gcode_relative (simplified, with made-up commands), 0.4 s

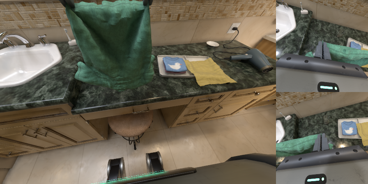R 479 -89 392, 77 2 -64, 3 -100 1, 3. L 472 121 392, 77 3 -64, 3 -100 0, 3. Base. Head -8 50. Camera 119 -11 429, 63 -9 -77, -14 -99 0

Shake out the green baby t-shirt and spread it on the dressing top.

T1 G91 G1 X-0.2 Y0.2 Z29.7 A0.2 B-3.9 C0.2 S2.8
T2 G91 G1 X-0.3 Y-0.7 Z29.9 A0.2 B-3.8 C0.0 S2.7
